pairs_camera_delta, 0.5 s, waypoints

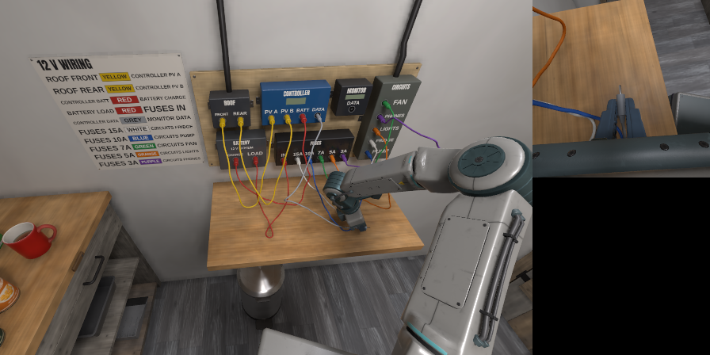R 323 164 821, 53 62 58, 1 68 -73, 11. Base. Head 15 43. Camera 1577, 0 -73 -68

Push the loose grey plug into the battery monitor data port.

position x=-31 y=-55 z=-89 rotation rx=+0.2 ry=-20.7 rz=-19.4 grip=-11 | base forward=+0 left=+0 turn_left=+0.0
